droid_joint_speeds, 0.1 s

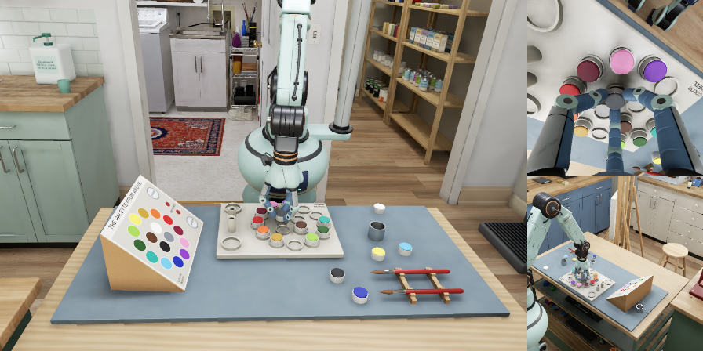R joints 8 21 125 2 27 -98, 377 -55 55, 0 0 -100, 1 100 0, 26, tips 0 -21 146, 18 11 146, -18 10 146. Torso joints 285. Base. Camera 1213 -171 591, -89 7 -45, 6 100 3

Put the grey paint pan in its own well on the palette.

[0.00, 0.02, -0.01, 0.00, -0.01, 0.00, 0.93, 0.000, 0.000, 0.000, 0.000, 0.000, 0.000, 0.000, 0.000, 0.000, 0.000, 0.000, 0.000, 0.00]
